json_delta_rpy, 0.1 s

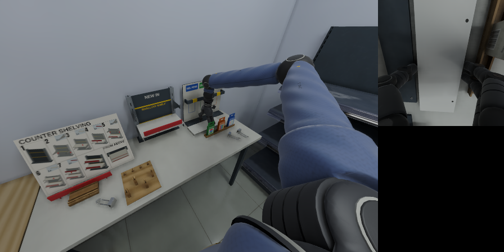R 797 -567 25, 1 1 -100, -100 -5 -1, 105, tips 0 -67 176, 15 61 178, -15 61 178. Base. Camera 132 -49 657, 69 -38 -61, -48 -88 0

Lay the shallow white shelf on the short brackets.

{"arm": {"grip": 0.64, "thumb": {"thumb_x": 0.0, "thumb_y": -2.5, "thumb_z": 0.0}, "middle": {"middle_x": 0.0, "middle_y": -12.0, "middle_z": 0.1}}}
